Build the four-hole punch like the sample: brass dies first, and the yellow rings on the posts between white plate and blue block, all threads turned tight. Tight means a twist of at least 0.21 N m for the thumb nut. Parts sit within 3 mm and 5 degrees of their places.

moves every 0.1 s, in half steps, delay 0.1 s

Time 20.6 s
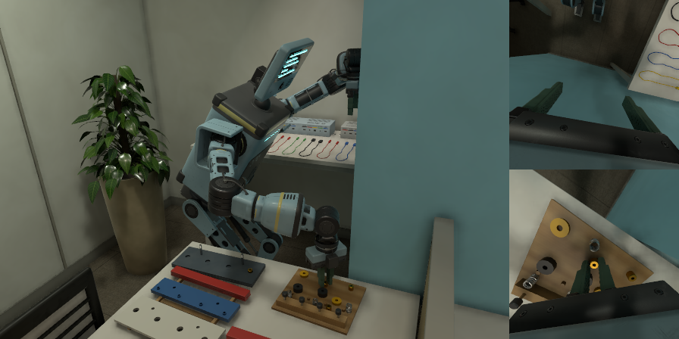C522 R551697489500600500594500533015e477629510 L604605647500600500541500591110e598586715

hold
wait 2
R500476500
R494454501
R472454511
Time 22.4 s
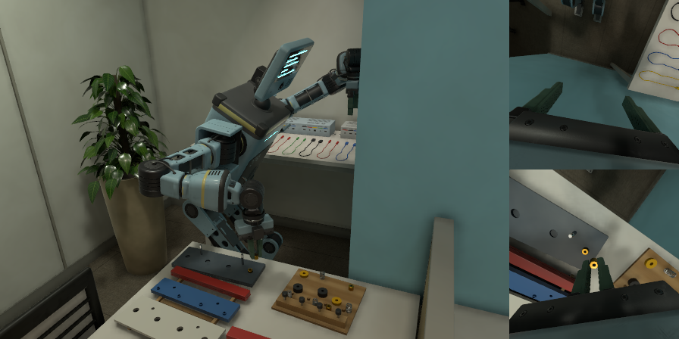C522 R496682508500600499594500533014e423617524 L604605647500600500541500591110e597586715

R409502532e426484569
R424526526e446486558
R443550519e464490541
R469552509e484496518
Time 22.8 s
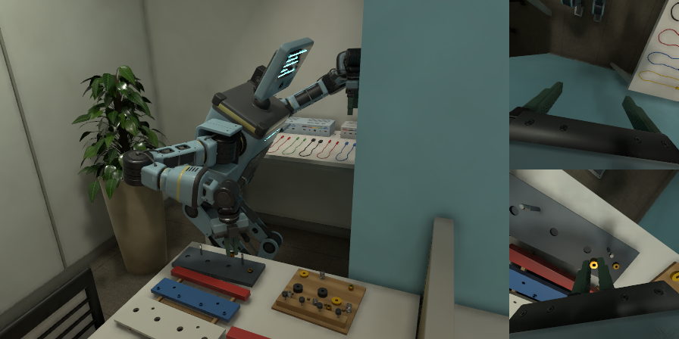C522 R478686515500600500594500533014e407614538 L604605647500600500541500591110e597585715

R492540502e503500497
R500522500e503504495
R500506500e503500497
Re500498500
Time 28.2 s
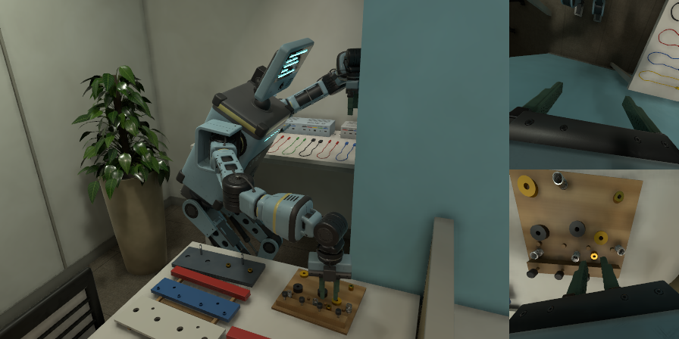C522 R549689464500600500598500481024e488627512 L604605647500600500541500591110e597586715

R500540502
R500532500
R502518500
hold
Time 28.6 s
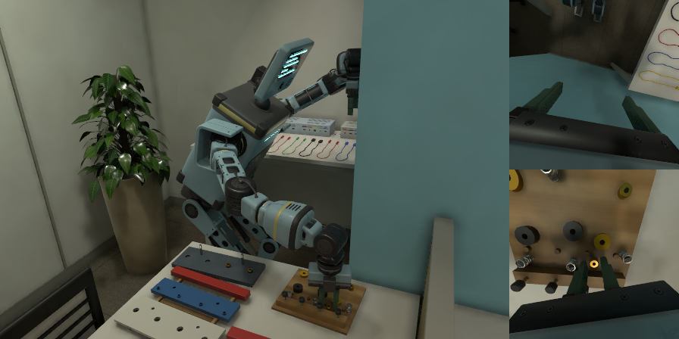C522 R549697464500600500598500481024e489630512 L604605647500600500541500591110e597586715

hold
R500498500500500500483
hold
R500500500
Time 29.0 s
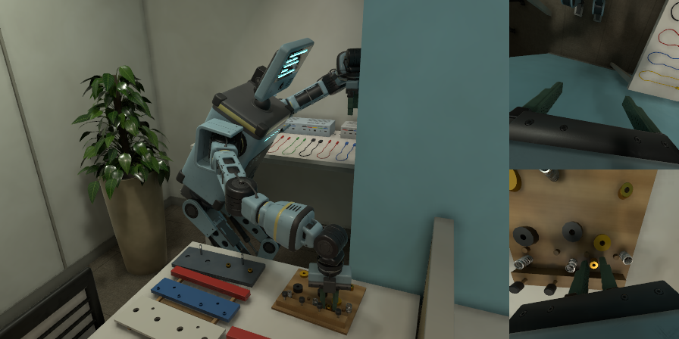C522 R549697464500600500598500481015e489631512 L604605647500600500541500591110e597586715

hold
hold
hold
R498478500
R496452501
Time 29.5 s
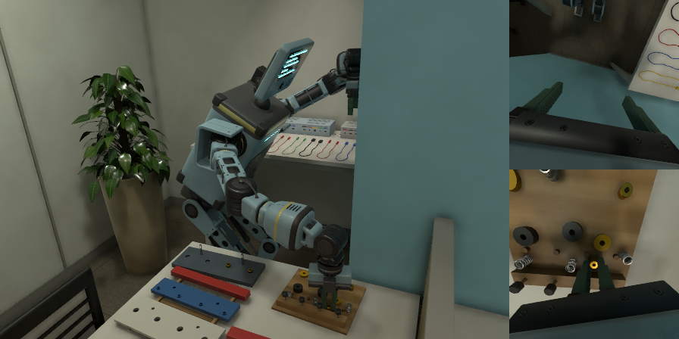C522 R549696464500600500598500481014e489631512 L604605647500600500541500591110e597586715

R486436509
R472436519
R444458534
R423482549500500500500
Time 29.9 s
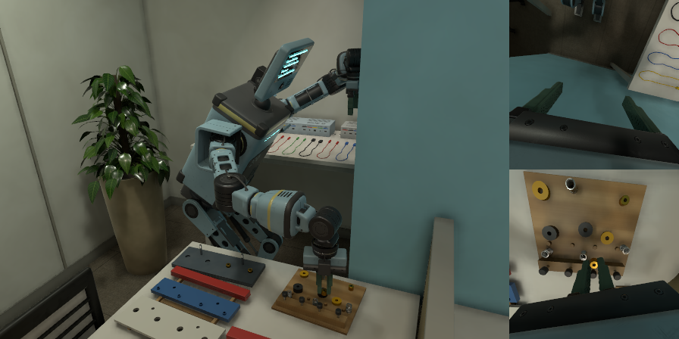C522 R545683467500600500598499481014e482626510 L604605647500600500541500591110e597586715

R413496557
R411502558
R413504557
R413506557
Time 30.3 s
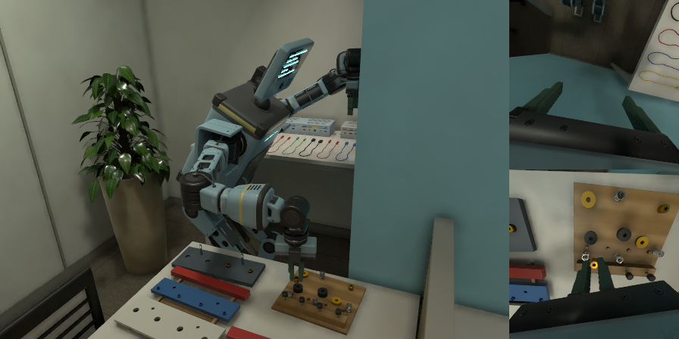C522 R525682479500600499598499481014e457623510 L604605647500600500541500591110e597586715

R413510557
R413512557
R413512557e411484539
R413510557e416490544
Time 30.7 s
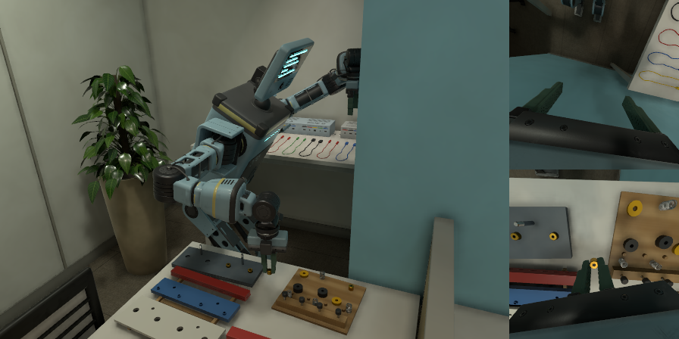C522 R506684492501600499598499481014e436619517 L604605647500600500541500591110e597586715

R412510555
R412510555
R413512557
R415510557e426480571
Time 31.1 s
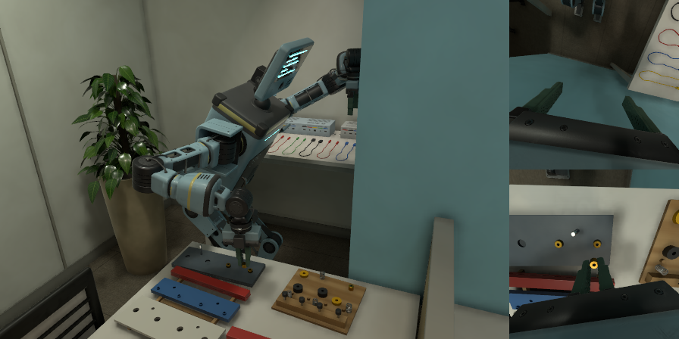C522 R487686504501600500598499481014e417616528 L604605647500600500541500591110e597585715

R414510555e431482576
R414510555e435482583
R414512555e442478587
R420514552e452478585
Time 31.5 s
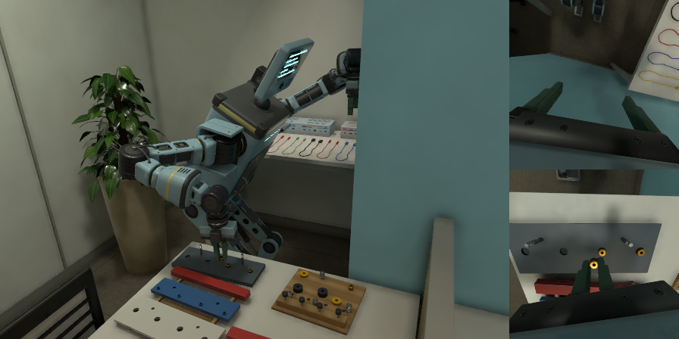C522 R468689517501600500598499481014e402611545 L604605647500600500541500591110e597585715

R443518538e469486561
R466522522e485494532
R486514509
R496504501
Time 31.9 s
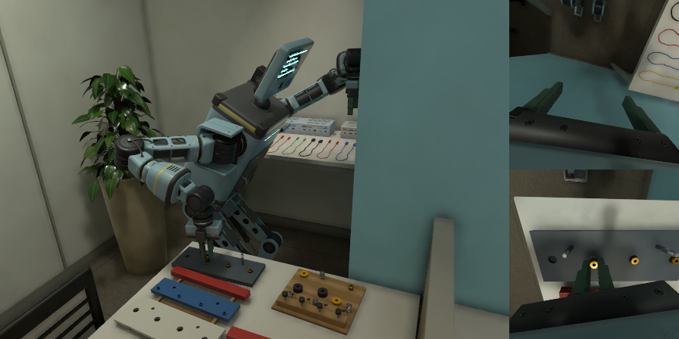C522 R457692524501600500598499481014e395608559 L604605647500600500541500591110e597585715

hold
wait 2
R500504500
R500510498
R500512498
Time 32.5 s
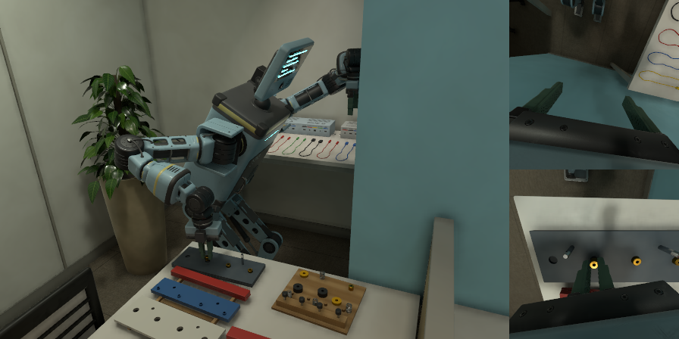C522 R457693524500600500598500481014e395608559 L604605647500600500541500591110e597585715

R500510500
R500510500
R500512500
R500508500
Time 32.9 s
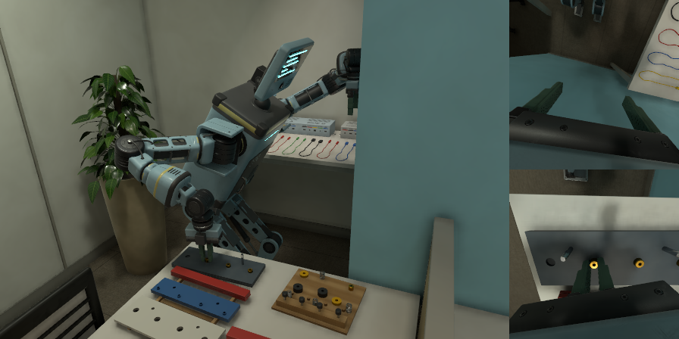C522 R457696524500600500598500481014e395608558 L604605647500600500541500591110e597585715

R500500500
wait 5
R500500500500500500510
hold
hold
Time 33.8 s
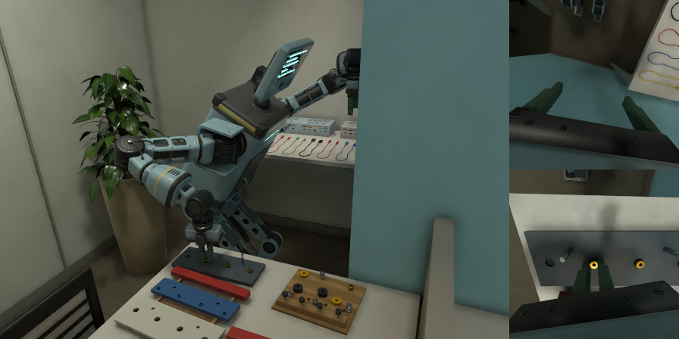C522 R457696524500600500598500481015e395608558 L604605647500600500541500591110e597585715

hold
hold
R500486500
R502466500
R523460493500520500500
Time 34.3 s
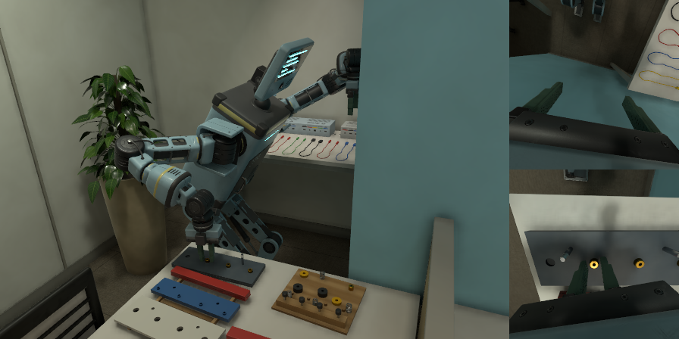C522 R457695524500600500598500481024e395608558 L604605647500600500541500591110e597585715

R553466481498548500500e521514456
R578470472499568502500e536524426
R588470465499578502500e551524412
R591474466498582500500e563522411
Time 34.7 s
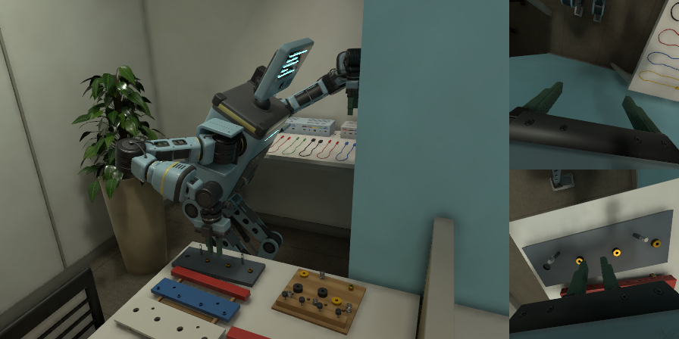C522 R467687520500600499588500452024e399609550 L604605647500600500541500591110e597585715

R593482468498582500500e572522413
R593492468498584500500e579522418
R593500466499584502500e583524425
R593504466499584502500
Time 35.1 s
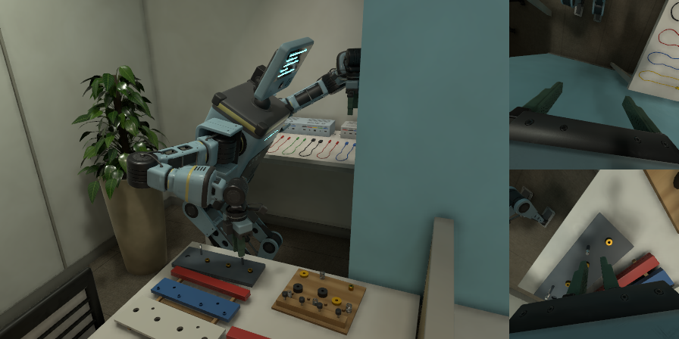C522 R487683513498600499543500410024e414614531 L604605647500600500541500591110e597585715

R593506468498584500500
R593506468500584500500
R593508468500584502500
R593508468500584502500
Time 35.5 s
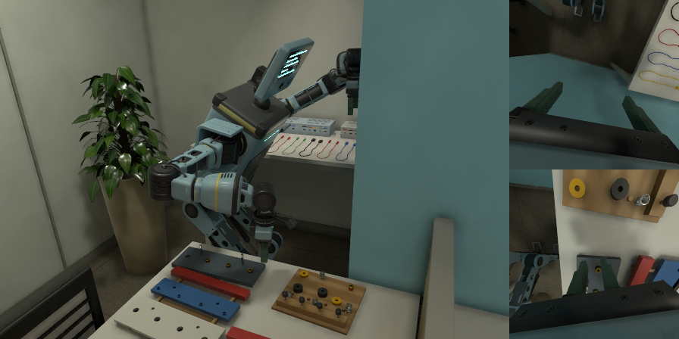C522 R508684505496600501481500402024e434619517 L604605647500600500541500591110e597585715

R593508468500582502500
R593508468500582500500
R593508468500584500500e589510485
R593508468500584502500
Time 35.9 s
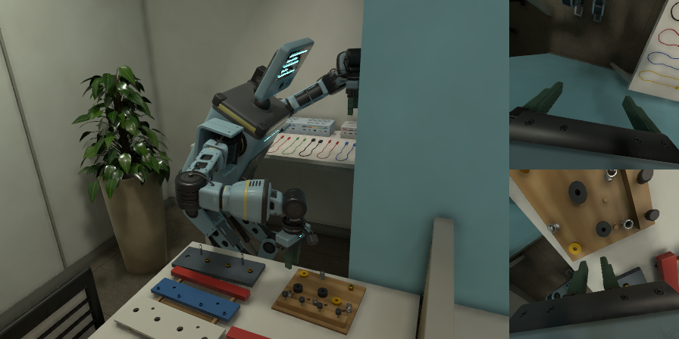C522 R529686498496600505427500432024e455624511 L604605647501600500541500591110e597585715

R595506466500582500500
R593510468500582500500
R593510468500584500500
R589510469500582500500
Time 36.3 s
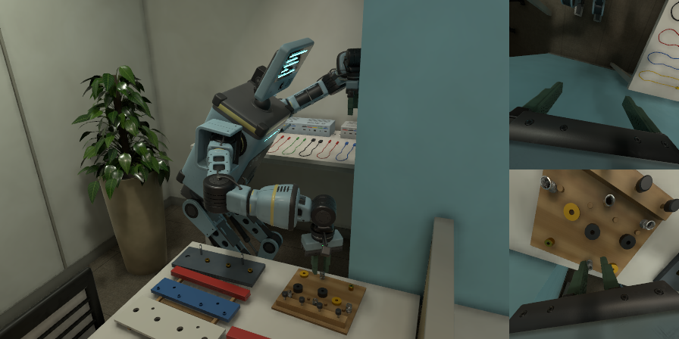C522 R550688491499600508401499489024e476626510 L604605647501600500541500591110e597585715

R583512470501580498500
R562520477500558498500
R534528486498528500500
R514522491
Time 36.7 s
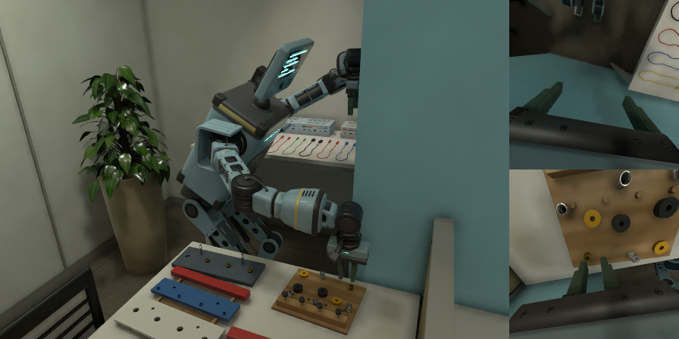C522 R567691485503600508410499543024e496629514 L604605647500600500541500591110e597585715

hold
R500500500500500498500
hold
hold
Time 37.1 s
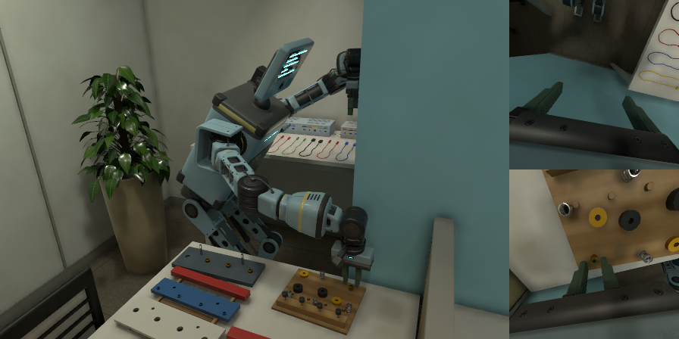C522 R569693484504600508412500547024e498630515 L604605647500600500541500591110e597585715

R500506498
R500512498
R500516500
R500518500
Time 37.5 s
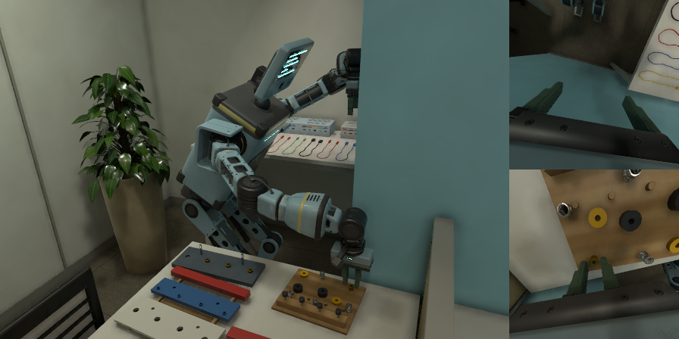C522 R569695484504600508412500547024e498631515 L604605647500600500541500591110e597585715

R500512500
hold
R500500502500500500483
hold
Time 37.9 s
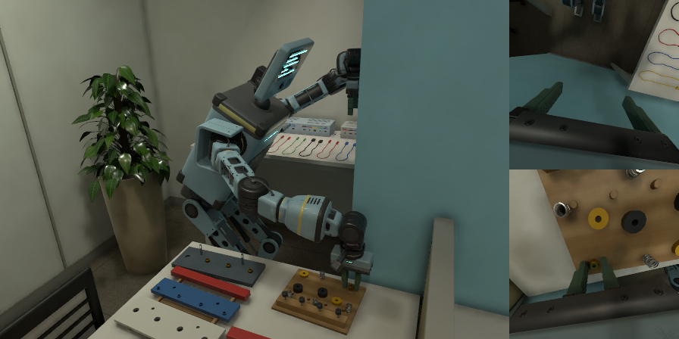C522 R569697484504600508412500547024e499632515 L604605647500600500541500591110e597585715

R500500500
hold
hold
hold
R500478500
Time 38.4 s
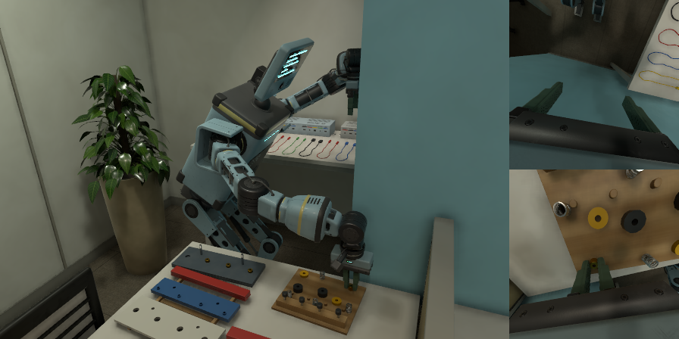C522 R569697484504600508412500547015e499632515 L604605647500600500541500591110e597585715

R494454501500498500500
R470444511500490500500
R442446524500484500500
R426444536502478500500e406472477
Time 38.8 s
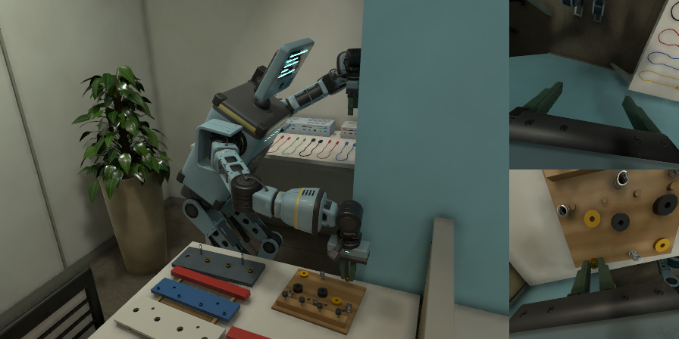C522 R565688486503600507409500542015e494629513 L604605647500600500541500591110e597585715

R423442547502474501500e406468483
R428442560500472502500
R439448572500470502500
R454456574502466501500
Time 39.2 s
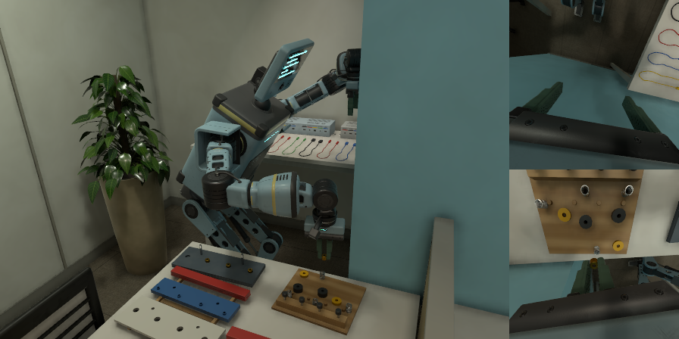C522 R549675497502600507403500524015e474623509 L604605647500600500541500591110e597586715

R469466577502464501500
R482474582502462501500
R492478588500462500500
R502482596500462500500
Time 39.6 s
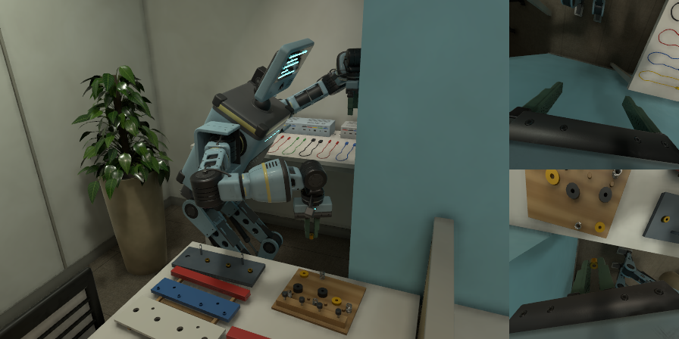C522 R543668515499600508400500496015e466621509 L604605647500600500541500591110e597586715

R509488601502462501500
R516492603502462501500
R518492605500462500500e556492503
R519492607500462500500
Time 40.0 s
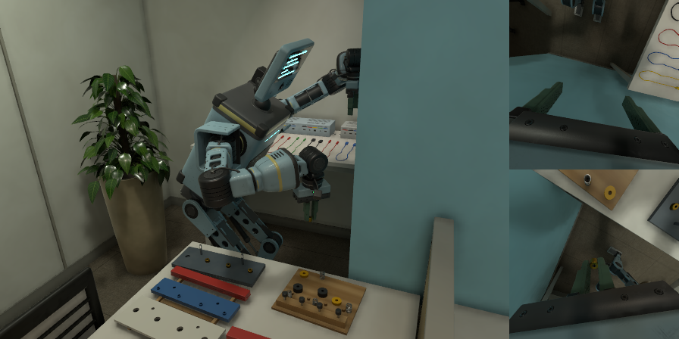C522 R545665537497600508405499468015e472621509 L604605647500600500541500591110e597586715

R521492606502462500500
R520492604502462500500
R520492604502462500500
R518492605500462500500e588492527
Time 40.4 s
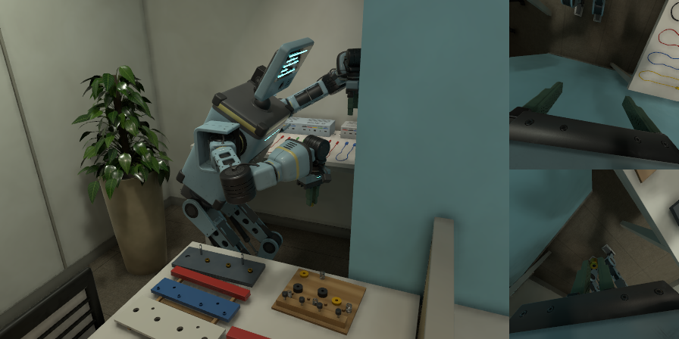C522 R550663560495600507419500442015e488620511 L604605647500600500541500591110e597585715

R518492605500464500500e590488532
R518492605500464500500
R520492604502462501500
R521490606502462501500
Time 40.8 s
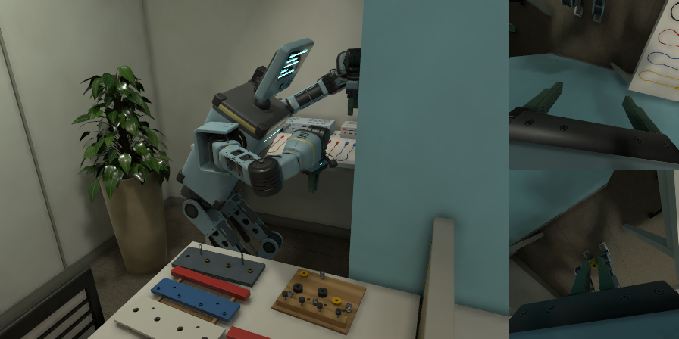C522 R554662584493600505439499421015e508618519 L604605647500600500541500591110e597586715

R521492606500462500500
R520492604500462498500
R518492605502464500500
R518492605502464500500
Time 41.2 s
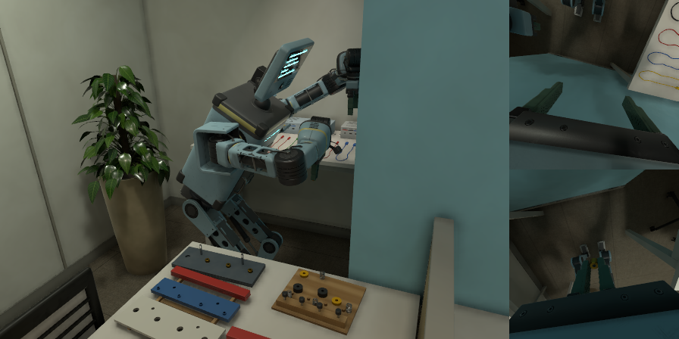C522 R558660607491600502464499407015e529617534 L604605647500600500541500591110e597585715

R520492604500462500500e564484590
R520492602500462500500
R519492598502464500500
R516494576502472500500
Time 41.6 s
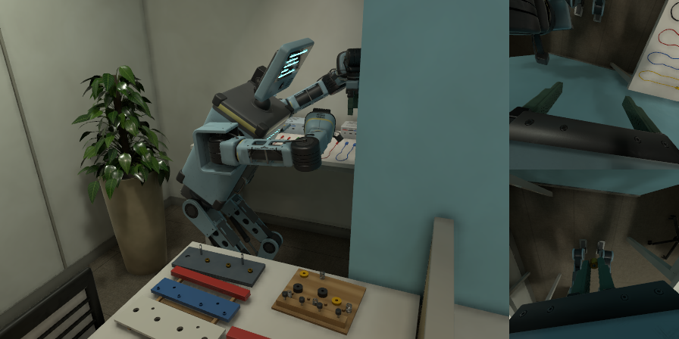C522 R563658630490600500492499400015e544614554 L604605647500600500541500591110e597585715

R510496551501482498500
R504498526501492498500
R501498506500498500500
hold
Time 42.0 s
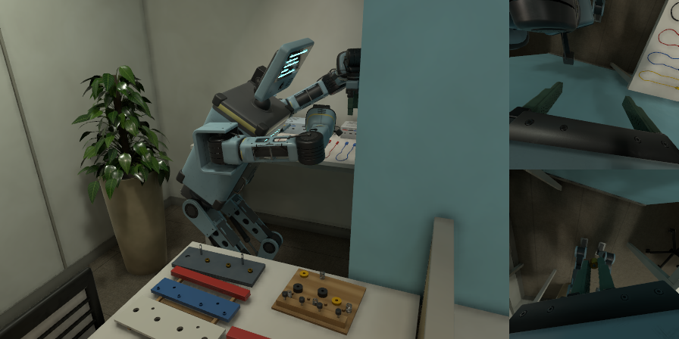C522 R564657640491600500504500400015e549613566 L604605647500600500541500591110e597585715

R500500500
hold
B500499496
B501497490
B502495482
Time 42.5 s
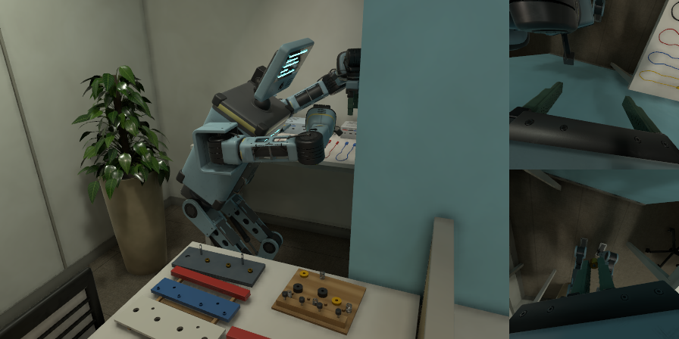C522 R564657639491600499503500400015e548613566 L604605646500600500542500591110e598585714

B503493475
B503491468
B503489461
B504487455
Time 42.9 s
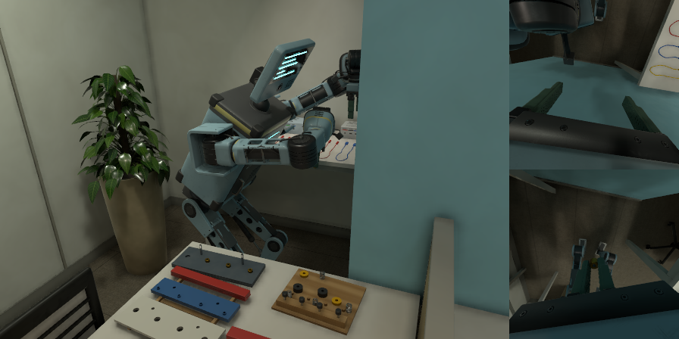C522 R562657628491600500495500400015e541613558 L602605632500600500550500587110e601585702

B504486449
B505484443
B505483438
B505482434
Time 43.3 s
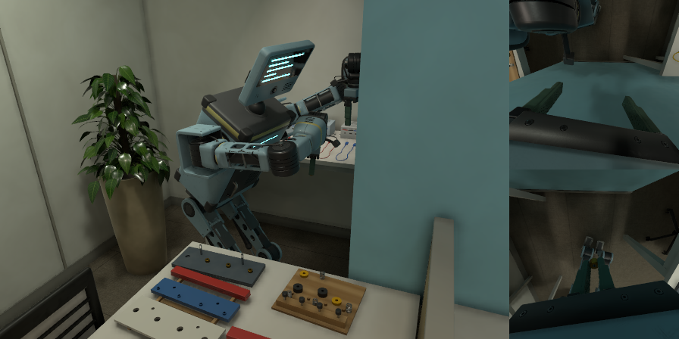C522 R555657608491600502478500402015e524613543 L595605605500600500563500578110e605585676

B506480430
B506479426
B506478423
B506478420
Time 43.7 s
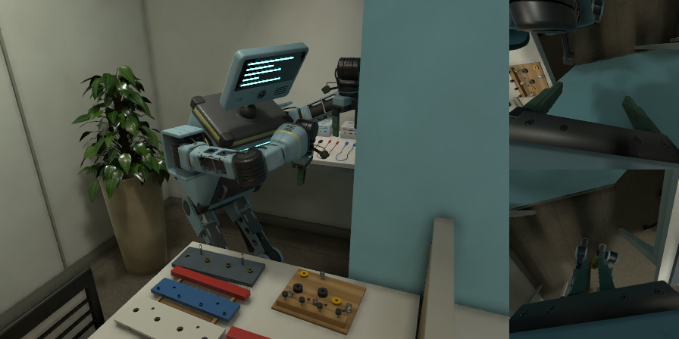C522 R541657583492600504458500409015e497613527 L579605572500600500579500562110e605585640

B506477419
B506477418
B507477418
B507477418
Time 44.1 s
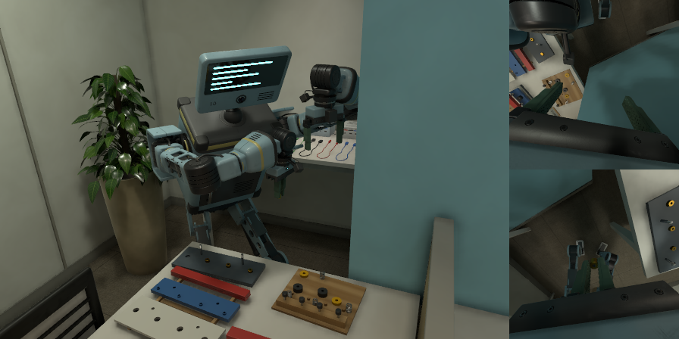C522 R518657560493600506436500423015e461613516 L552605539500600500592500540110e594585599

B506477419
B506477420
B506478422
B506479425
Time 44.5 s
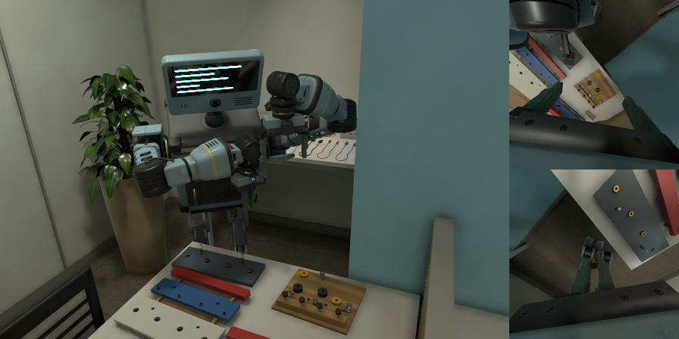C522 R494657545494600507421500439015e425613515 L522605517500600500598500519110e574585562

B506480429
B505481433
B505483438
B505484443
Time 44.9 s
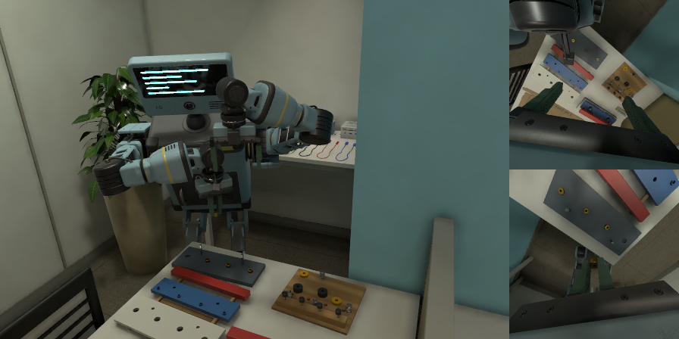C522 R463657535496600508408500460015e392613521 L484605501500600500600500495110e549585534

B504485448
B504487454
B504489460
B503491467
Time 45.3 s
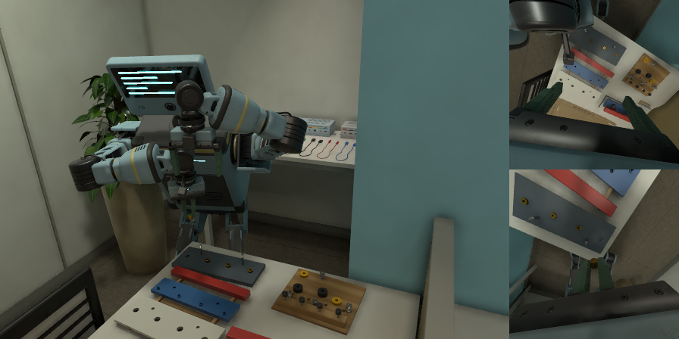C522 R443657532498600509403500474015e370613530 L459605495500600500598500480110e526585518

B502493474
B502495481
B501497489
B500499496
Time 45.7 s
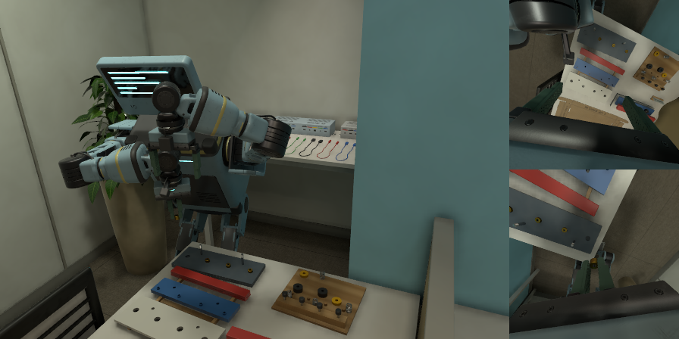C522 R434657532498600509402500481015e359613536 L447605494500600500596500472110e514585511

hold
hold
hold
hold
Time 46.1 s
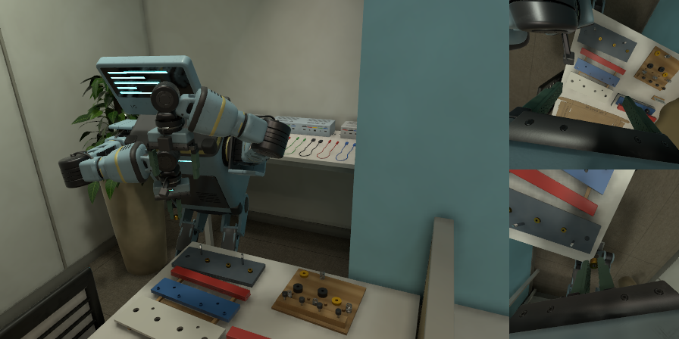C522 R434657532498600509402500482015e359613537 L447605494500600500596500472110e513585510

R502520500
R506544501
R510574500
R512596499
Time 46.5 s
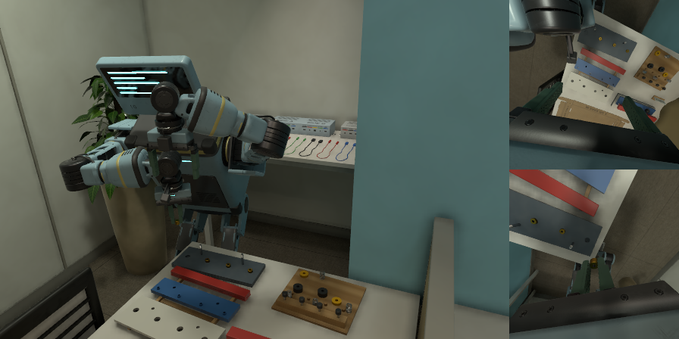C522 R435664532498600509402500482015e359616537 L447605494500600500596500472110e513585510

R514608499
R515604501
R511580502
R506554501
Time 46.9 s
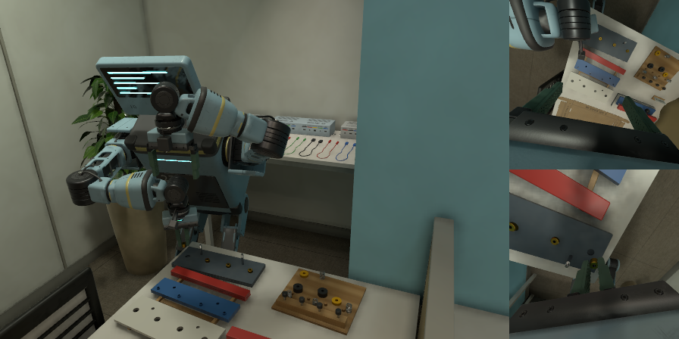C522 R438686532498600509402500482015e362628536 L447605494500600500596500472110e513585510

R504528499
hold
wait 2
R500502500
R500506502
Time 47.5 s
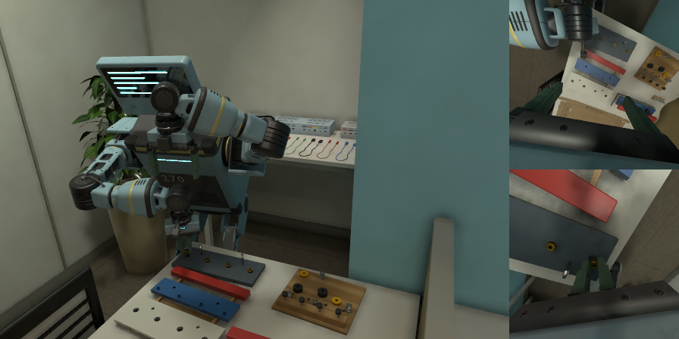C522 R439691532498600509402500482015e363632537 L447605494500600500596500472110e513585510

R503510503
R503510503
R502510501
R502510501
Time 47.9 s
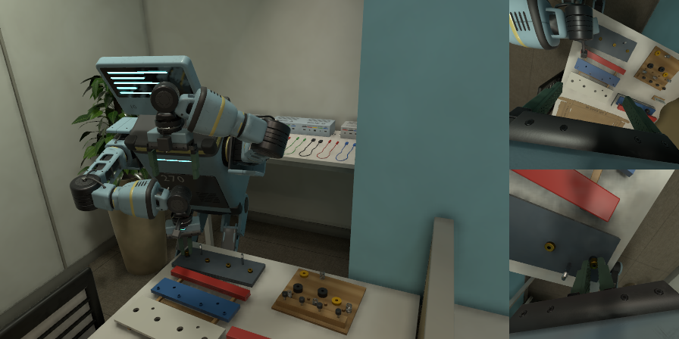C522 R439693533498600509402500482015e363633537 L447605494500600500596500472110e513585510

R500510500
R500510500
R500510500
R500508500
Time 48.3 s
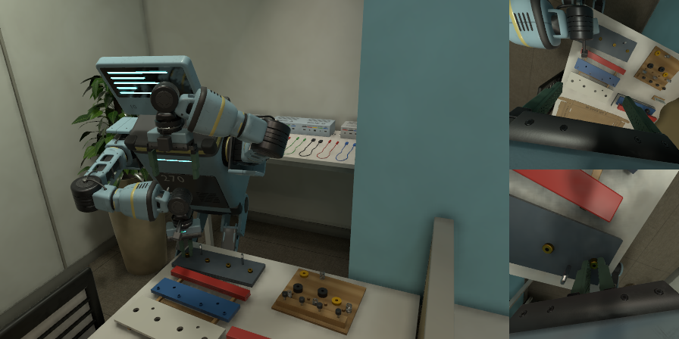C522 R439696533498600509402500482015e363634537 L447605494500600500596500472110e513585510

hold
hold
R500500500
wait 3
R500500500500500500510 L506512488500494500460e512490507
R500496500500500500509 L511526477500484500460e521492510
